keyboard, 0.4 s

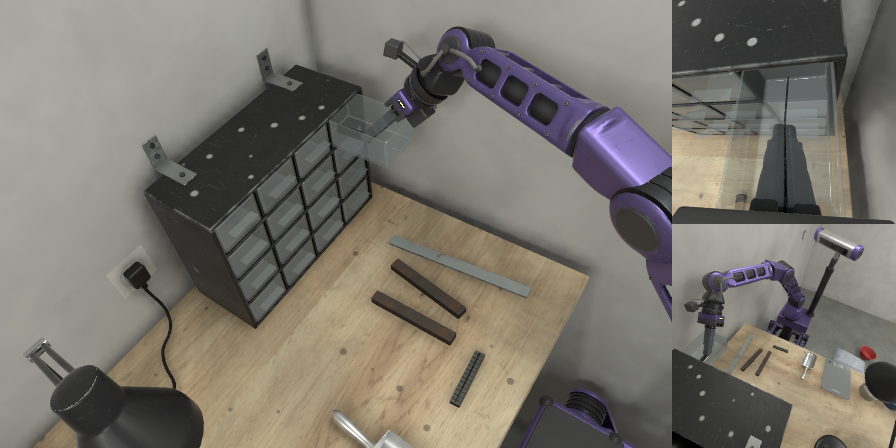R -16 652 761, -63 75 21, 58 28 76, 0. Camera 902, -9 76 65, 99 12 0

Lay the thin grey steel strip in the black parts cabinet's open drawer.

> r1 z14
